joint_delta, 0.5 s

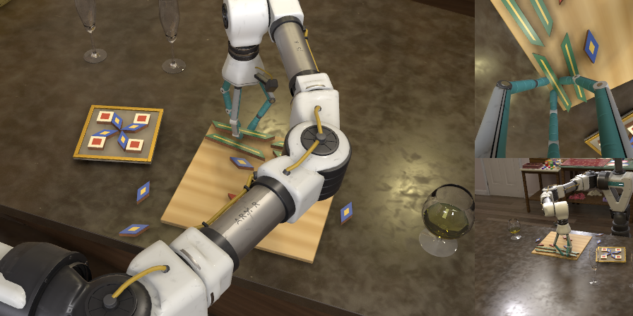R joints 101 24 -83 60 -94 96 90, 713 -103 849, 0 0 -100, -57 82 0, 21, tips 0 -16 199, 15 9 199, -15 8 199. Torso joints 211. Base. Camera -238 -502 1820, 64 28 -72, 40 -92 0

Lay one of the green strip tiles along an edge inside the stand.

R521452506484509521513485t500503499i494496498m504499499 B500500500
